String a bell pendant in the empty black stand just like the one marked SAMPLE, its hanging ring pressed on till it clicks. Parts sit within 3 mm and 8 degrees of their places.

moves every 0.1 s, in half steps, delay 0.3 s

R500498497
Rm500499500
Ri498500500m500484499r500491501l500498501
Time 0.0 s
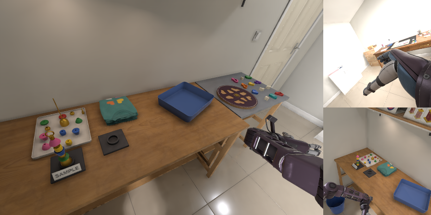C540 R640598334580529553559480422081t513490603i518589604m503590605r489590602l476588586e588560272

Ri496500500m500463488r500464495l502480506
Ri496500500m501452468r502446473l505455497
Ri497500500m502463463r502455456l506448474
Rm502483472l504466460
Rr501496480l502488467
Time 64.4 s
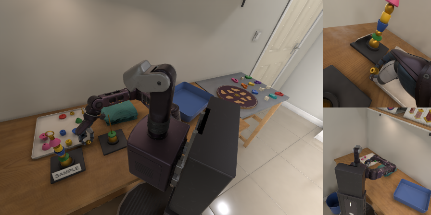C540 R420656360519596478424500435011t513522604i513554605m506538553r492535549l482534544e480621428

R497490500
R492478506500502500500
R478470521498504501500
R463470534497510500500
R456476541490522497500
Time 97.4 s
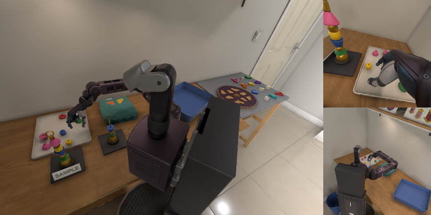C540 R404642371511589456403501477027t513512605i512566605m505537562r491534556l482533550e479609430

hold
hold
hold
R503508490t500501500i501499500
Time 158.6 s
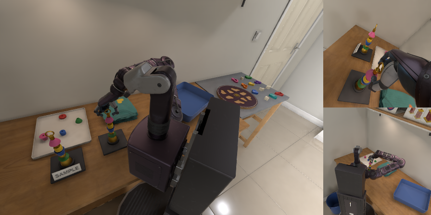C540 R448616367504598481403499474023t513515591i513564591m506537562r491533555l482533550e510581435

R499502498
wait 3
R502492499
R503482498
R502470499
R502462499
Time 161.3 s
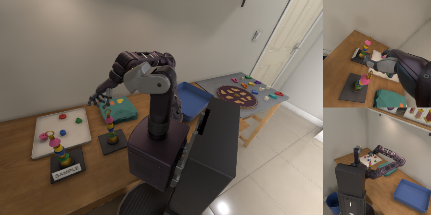C540 R449600368504598481403499474034t559555582i516611589m503594606r488569602l478549584e510575433

R499502496501498502500i501502498
R500506493501492504500t497501501
R500510490497486507500
R502514489494480509500i500499500
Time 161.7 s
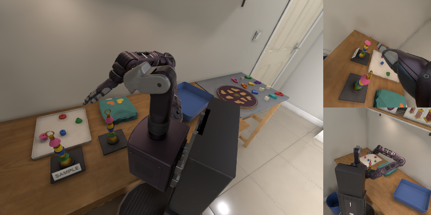C540 R449600368504598481403499474024t550586562i522620582m504625589r485621583l465601574e510575433

R501516487494474512500i500499500
R501518484493470515500
R500520483493468517500i500504495e512530511
R501520484493468517500
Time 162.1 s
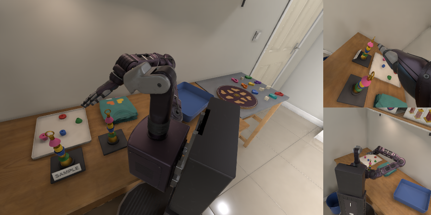C540 R449602366502598480406494465024t547587563i522618584m503629586r485621582l466603572e511578434

R501520484492468516500i500504495
R501520484492468516500
R502520486493466517500
R502520486493466517500i500499500
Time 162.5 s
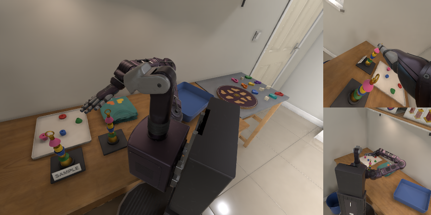C540 R449606363495597475418482445024t547587563i522618585m503629586r485621582l466603572e512584436

R501522487492468516500i500502497
R500522490492468516500
R501522492492468516500
R501522492493466517500
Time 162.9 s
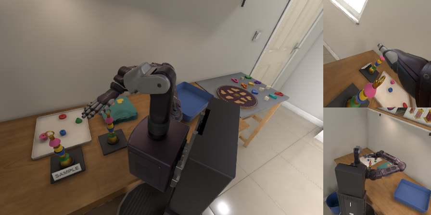C540 R450611360490594468437469429023t547587563i522617585m503629586r485621582l466603572e512592438

R503522493493470515500i501503496
R501520494496474512500e491522501
R502518496497480510500e492516499
R500518497497486507500e498514501
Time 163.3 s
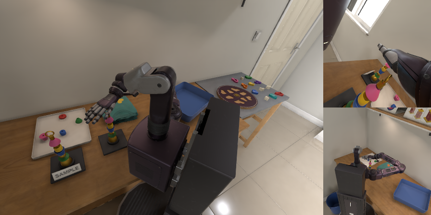C540 R450615358488591460460458418023t547587563i522618585m503629586r485621582l466603572e510599439

R500518497i500499500
R500516497i500502497
R500514497
R499514498
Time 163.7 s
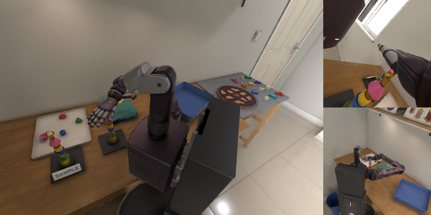C540 R450619358487588455476453415024t547587563i522618585m503629586r485621582l466603572e509604439

R499512498
R500512500
R499516498
R499518498499498498500
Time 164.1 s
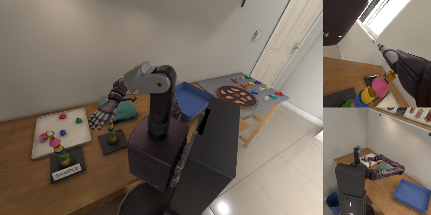C540 R450622358487588455477453415023t547587563i522618585m503629586r485621582l466603572e509605439

R499518498
hold
R498516497
hold
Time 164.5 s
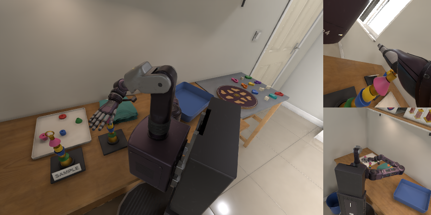C540 R450623358487589456477454414024t547587563i522618585m503629586r485621582l466603572e509605439

hold
R499508496
R499500496
R498488497
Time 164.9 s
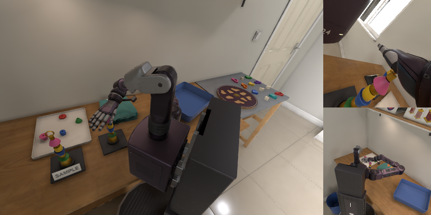C540 R450623358487589457477455414024t547587563i522618585m503629586r485621582l466603572e509605439

R498478497
R499476496499504498500
R500480497500508497500
R499482498501514494500
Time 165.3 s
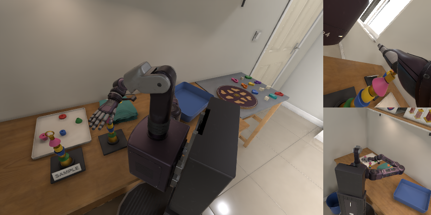C540 R450622358488589456477454414024t547587563i522618585m503629586r485621582l466603572e508605439

R499482498503520490500
R498480501505526487500
R498478501507530485500
R498478504508532484500
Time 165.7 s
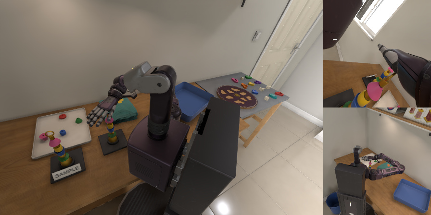C540 R450617358487589457469455416024t547587563i522618585m503629586r485621582l466603572e509602439

R498476504507532483500e512462496
R497478507507532483500e511462495
R497478507508532484500e508464494
R497478510508534484500e507464493
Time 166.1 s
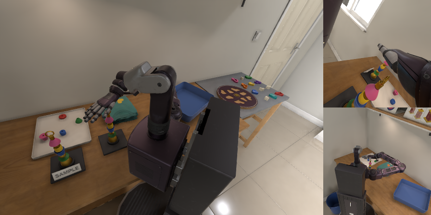C540 R450613359489593464447464423024t547587563i522618585m503629586r485621582l466603572e511596439

R497478510508534484500
R498480511507532483500
R498480511507532483500
R498480511508534484500
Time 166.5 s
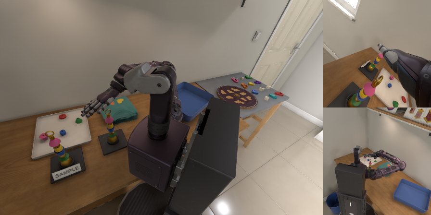C540 R449608362493596472426476437024t547587563i522618585m503629586r485621582l466603572e512588437

R498480511508532484500
R498482511507528485500
R499484508506526488500
R500488507506520491500
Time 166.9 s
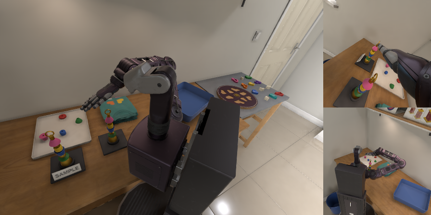C540 R449604365499598478411489457024t547587563i522618585m503629586r485621582l466603572e512581435

R499488506504514492500
R500492503502508496500
hold
hold
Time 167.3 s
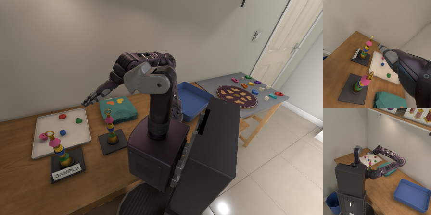C540 R449601367504598481404498472024t547587563i522618585m503629586r485621582l466603572e511576433

hold
Rt509494503i499499501m500494505r500499501
Rt519473517i495489510m499466519r500484512l501493506
Rt512447532i492478516m500425509r503441516l505464516
Rt484427538i492475515m501419477r506417489l513436500
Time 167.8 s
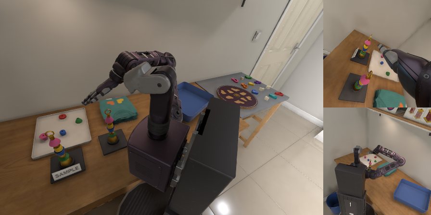C540 R449600368504598482403499475024t547587563i522618585m503629586r485621582l466603572e511575433

Rt451425527i495481510m502443462r506432460l514439475
R499500498t454450512l506463464
Rt470472500l505489476
Rm501498494r500500494l504500493
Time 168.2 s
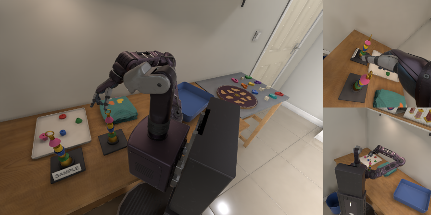C540 R449600368504598482403499475029t554529599i514595601m504546587r489549590l477554584e511575433

Rt495502499i500495501m501499495l501501497
R499506496t497509497i500489497
R499512496t498512494i500489496
R499518498t499513488i500486487
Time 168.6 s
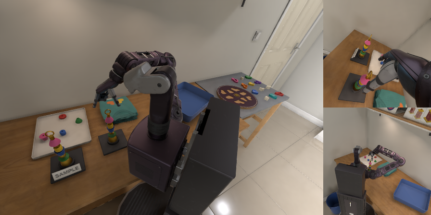C540 R449600368504598482403499475059t515491604i513589604m505537565r492534556l482532553e511575433

R499520498499500498500t500512489i500489489
R499522498t501510492i501490492
R499524496t500502498i500500501r500500499l501500499
R499524496t500500499i500498500l501500500
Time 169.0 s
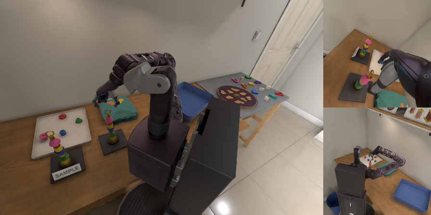C540 R449603368504598482403499475035t513506596i513571597m506536562r492534556l482533550e511576433

R499524498t500502499
R499524498i500497498e504506502
R499522498e506502501
R499522496e501504502
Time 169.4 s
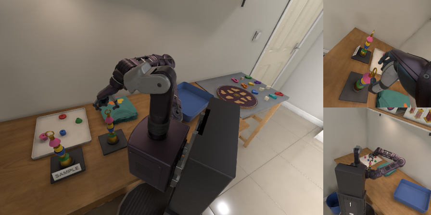C540 R449608367505598481403500474028t513511591i513567593m506536562r492534555l482533550e510578434

R499522496
R499518498
R499516498
R499512498
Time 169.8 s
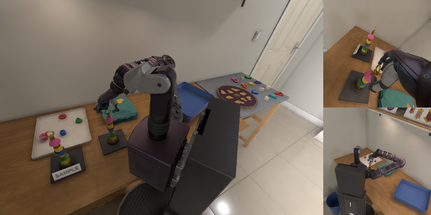C540 R449613367505598481403500474024t513514590i513565592m506536562r492534555l482533550e510579435

R499510498
hold
hold
hold
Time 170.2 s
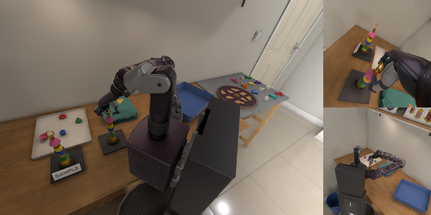C540 R449616367505598481403500474024t513514590i513565592m506536562r492534555l482533550e510580435

Rt501503500i501495500
hold
Ri501495500
Rt500503500i500495500
Ri500495500
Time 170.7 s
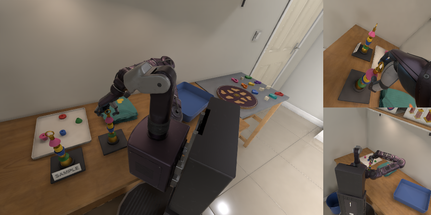C540 R448617368505598481403500474021t514515590i514562592m506536562r492534555l482533550e510581435

Rt500503500i500495500
Rt501503500i501495500
Rt501504500i501495500
Ri501495500
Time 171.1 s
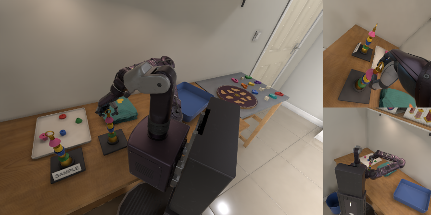C540 R448617368505598481403500474015t514519590i514556592m506536562r492534555l482533550e510581435

Rt500504500i500495500
Rt500504500i500495500
Rt500504500i501495500
Rt499499500i500499499
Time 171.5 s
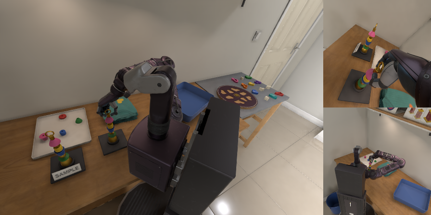C540 R448617368505598481403500474008t515523590i515550592m506536562r492534555l482533550e510581435

R500500497t500502499i501497498l500500499
Rt500505497i501495496m500500498r500500498l500500498
Rt501507497i501494496m500500497
Rr500500497l501500498
Rt501507498i501492497m500500497l501500498
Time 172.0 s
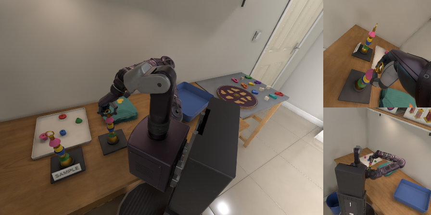C540 R448617367505598481403500475005t514524591i515548592m506536562r492534555l482533550e510581435

Rm500500497r500500498
Rt501507497r500500498l500500498
Rm500500497r500500498l500500498
hold
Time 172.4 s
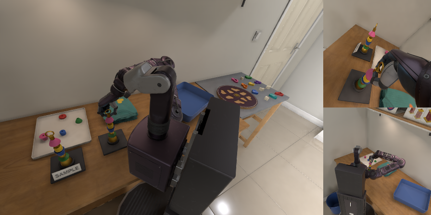C540 R448617367505598481403500474003t515526590i515547592m506536559r492534552l483533548e510581435

R500496497m500500497r500500498l500500498
R500494497
R499492498
R499494498m500501499r500501499l500501499
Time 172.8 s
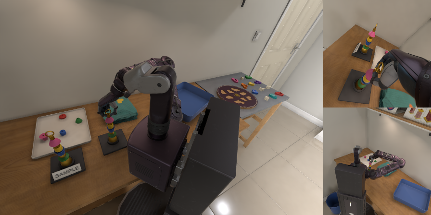C540 R449617367505598481403500474004t515525591i515547592m506536555r492533550l483533545e510581435

hold
hold
hold
R500500497r499501499l500501499
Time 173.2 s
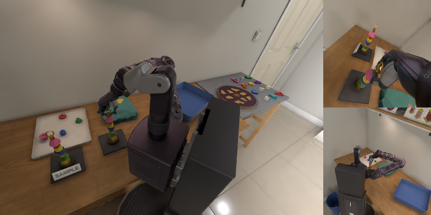C540 R448616367505598481403500474004t515525591i515547592m506537553r492534548l482534544e510580435

R500502497
R499504498
R499504498
hold
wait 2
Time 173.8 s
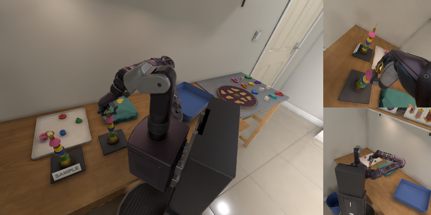C540 R448616367505598481403500474004t515525591i515547592m506537553r491535547l482535543e510580435

Rt501504498i501496498
Rt500500499i500499500
Rt500498500i500502500
Rt499495501i499504500
Rt499491500i499514499m500500502r500500501l500500501
Rt498485500i498519498m500500505l501498502
Rt499490501i499514499r500499505l500498504
Rt499497499i499507499m499500505r500499504l500499503
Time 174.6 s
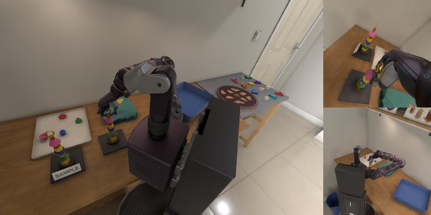C540 R448617367505598481403500475007t515523591i515549593m506537553r491535547l482535543e510581435

Rm499500505l500500502
Rt500502499r500500502l500501503
hold
Ri500499500r500500502l500500501
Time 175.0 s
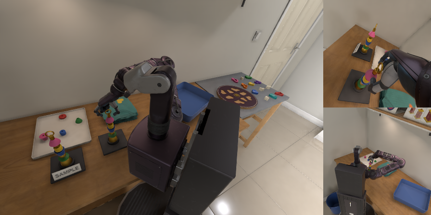C540 R448617367505598481403500475028t513511592i513566591m506537558r491534551l482533546e510580435

Rr500500502l500500501
hold
Rr500500502
R500496503
R498490511
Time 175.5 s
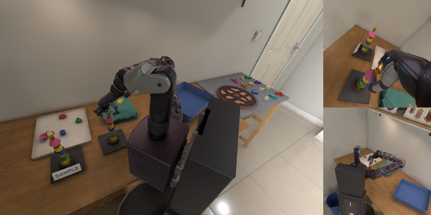C540 R448617367505598481403500474026t513513591i513565591m505537562r491534554l481534549e510580435

R501482522l501499500
R512474531
R526468540
R542462549l500500501
R550460550
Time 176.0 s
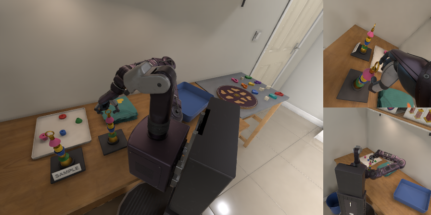C540 R448615370505598481403500475025t513513591i513565591m505537562r491534556l482534549e512581436

R552462546
R548470537502500499500
R539476531
R527484520
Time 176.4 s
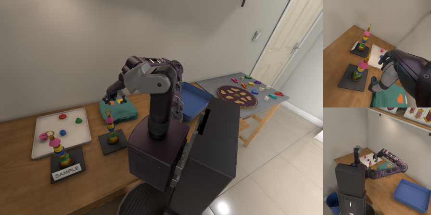C540 R456607380504598481403499475025t513513591i513565591m505537562r492534556l482533550e525586437

R511492509
hold
hold
hold
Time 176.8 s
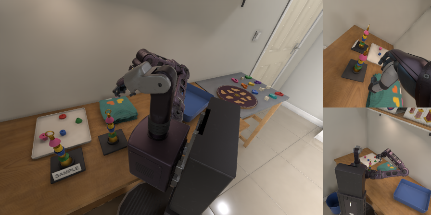C540 R465602387504598482403499475025t513513591i513565591m505537562r492534556l482533550e534591436

hold
hold
hold
hold
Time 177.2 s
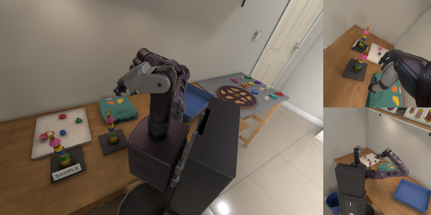C540 R466602388505598482403500475025t513513591i513565591m505537562r492534556l482533550e534591436

hold
hold
hold
hold
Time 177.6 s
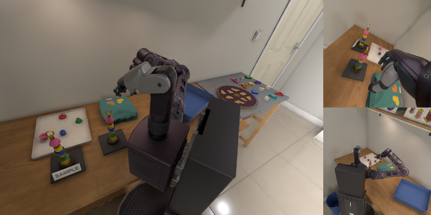C540 R466602388505598482403500475025t513513591i513565591m505537562r492534556l482533550e534591436

hold
hold
hold
hold
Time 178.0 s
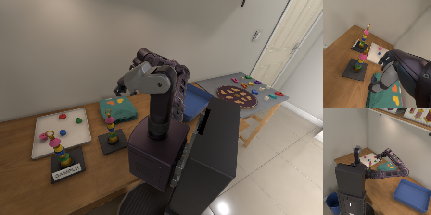C540 R466602388505598482403500475025t513513591i513565591m505537562r492534556l482533550e534591436

done
